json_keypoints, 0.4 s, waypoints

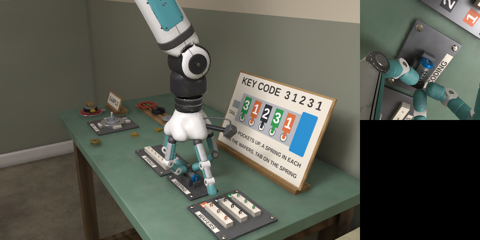R 613 -109 35, 0 0 -100, -84 54 0, 15, tips 0 -16 133, 111 -36 131, 9 12 132, -9 12 132, -110 -36 132. Base. Camera 173 -657 426, 57 74 -36, 80 -61 0
{"arm": {"points": [613.1, -108.7, 155.1, 627.9, -118.4, 35.1, 598.2, -99.6, 35.1], "thumb": [0.0, -16.2, 132.7], "index": [111.1, -35.8, 130.7], "middle": [9.1, 12.3, 132.4], "ring": [-9.1, 12.3, 132.3], "little": [-109.6, -35.8, 131.6]}, "base": [0.0, 0.0, 0.000]}

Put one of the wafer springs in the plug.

{"arm": {"points": [612.7, -108.5, 156.6, 628.8, -119.2, 36.6, 596.4, -98.6, 36.6], "thumb": [0.0, -17.0, 132.7], "index": [112.0, -36.0, 129.9], "middle": [9.8, 13.5, 132.7], "ring": [-9.8, 13.6, 132.5], "little": [-113.0, -36.3, 129.2]}, "base": [-0.7, 0.5, 0.000]}
